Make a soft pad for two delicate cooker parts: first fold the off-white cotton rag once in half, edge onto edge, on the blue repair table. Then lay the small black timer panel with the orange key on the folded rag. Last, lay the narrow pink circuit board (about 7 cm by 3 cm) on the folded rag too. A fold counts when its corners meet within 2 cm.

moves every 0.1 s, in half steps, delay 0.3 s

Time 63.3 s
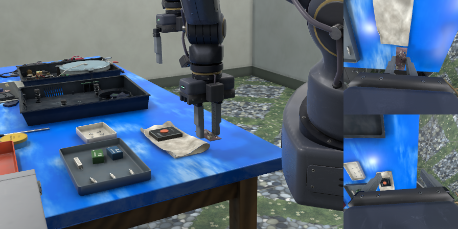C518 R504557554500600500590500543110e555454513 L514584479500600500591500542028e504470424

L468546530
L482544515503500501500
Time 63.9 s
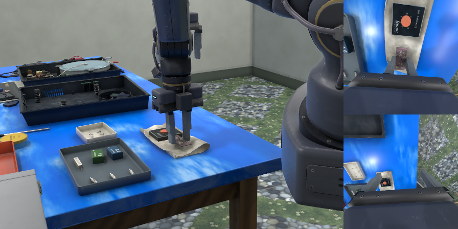C518 R504556553500600500590500543110e555454513 L502594490500600500590500544028e501484430

hold
hold
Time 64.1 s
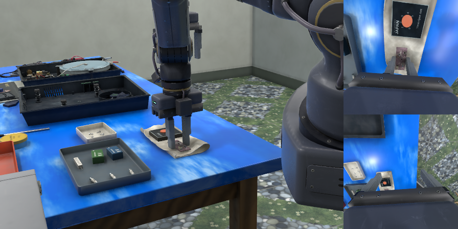C518 R504556553500600500590500543110e555454513 L502597490500600500590500544028e501487431

L501498497500500500514
hold
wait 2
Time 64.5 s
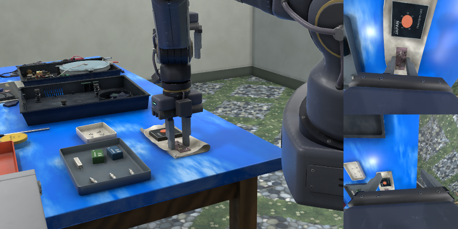C518 R504557553500600500590500543110e555454513 L502597490500600500590500544028e501487431

hold
hold
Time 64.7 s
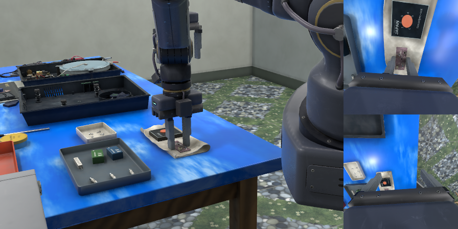C518 R504557553500600500590500543110e555454513 L502597490500600500590500544036e501487431

L501488497
L501470497
L501442497500500500520
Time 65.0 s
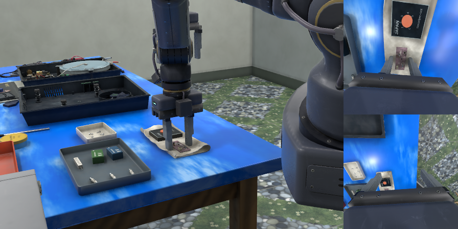C518 R504557553500600500590500543110e555454513 L502597490500600500590500544042e501487431

L503418497
L509408482500500500540
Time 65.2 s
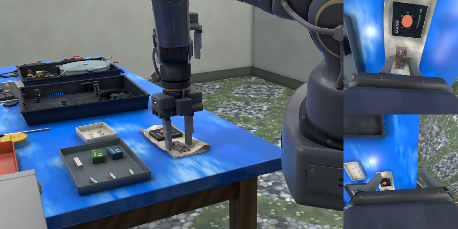C518 R504557553500600500590500543110e555454513 L502594490500600500590500544042e501485430

L521412457500500500539e502430451
L532424439500500500540e502430442
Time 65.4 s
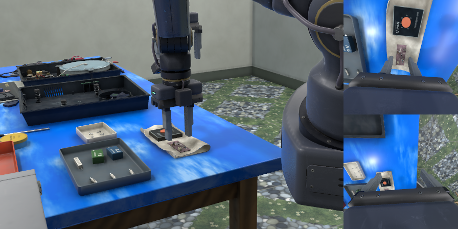C518 R504557553500600500590500543110e555454513 L502588490500600500590500544042e501482429

L533436430500500500528
L529450437500500500521
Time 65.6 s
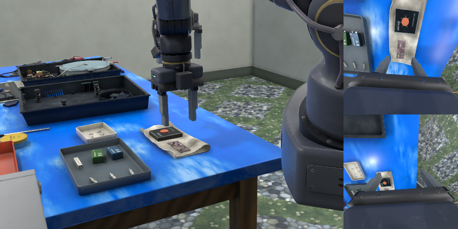C518 R504557554500600500590500543110e555454513 L503579487500600500590500544068e502475425

L524464452
L516478471
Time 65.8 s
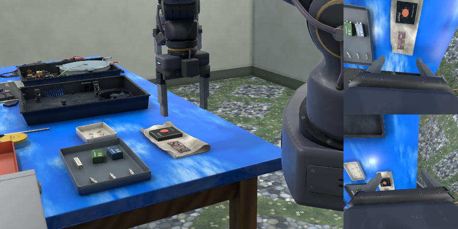C518 R504556553500600500590500543110e555454513 L507571480500600500590500544096e502467419

L506492487
hold
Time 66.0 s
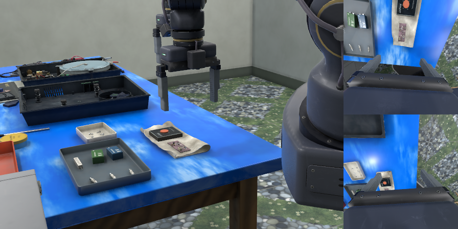C518 R504556553500600500590500543110e555454513 L510566474499600500590500544110e503460413

hold
hold
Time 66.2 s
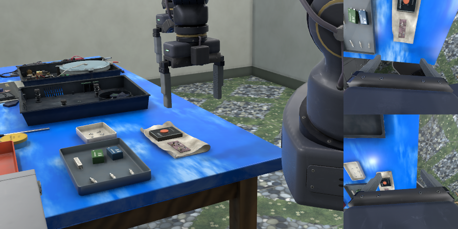C518 R504556553500600500590500543110e555454513 L511564472499600500590500544110e504458410

hold
hold
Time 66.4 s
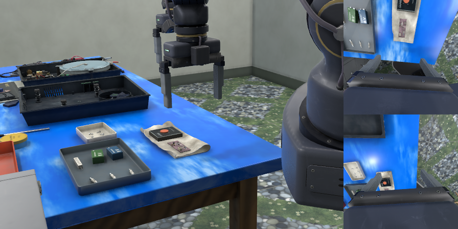C518 R504557554500600500590500543110e555454513 L511564472500600500590500544110e504457410

hold
hold
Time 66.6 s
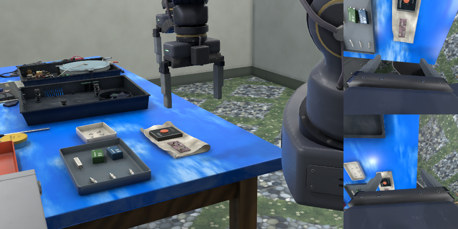C518 R504557553500600500590500543110e555454513 L511564472500600500590500544110e504457410

hold
hold
